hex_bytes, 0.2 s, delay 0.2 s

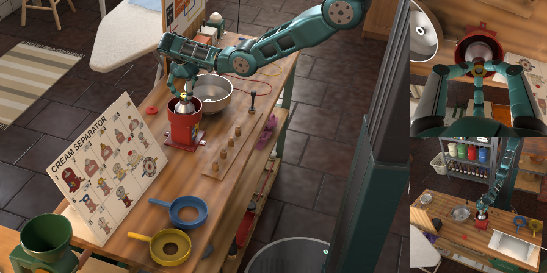R -57 1083 1493, -1 100 0, -63 0 -77, 24, tips 0 -20 151, 18 10 151, -18 10 151. Base. Camera 1290, 1 65 76, 100 -1 0

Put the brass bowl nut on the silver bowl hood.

7FE8028057FE7F480DD2A8007C681585082C8187C082081A800800800
